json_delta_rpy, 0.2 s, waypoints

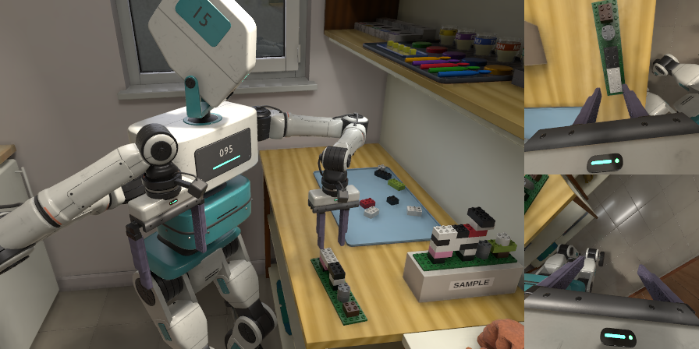R 278 -291 262, 0 0 -100, 0 -100 0, 128. L 383 161 97, 1 -1 -100, -62 -79 0, 50. Base. Camera 822 -655 775, -58 68 -45, 77 64 -2

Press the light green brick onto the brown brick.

{"right": {"position": {"x": -0.3, "y": 0.0, "z": 0.1}, "rotation": {"roll": -0.1, "pitch": 0.0, "yaw": 0.0}}, "left": {"position": {"x": -8.6, "y": 121.6, "z": -1.8}, "rotation": {"roll": 0.2, "pitch": 0.3, "yaw": -0.3}, "grip": 0.34}}
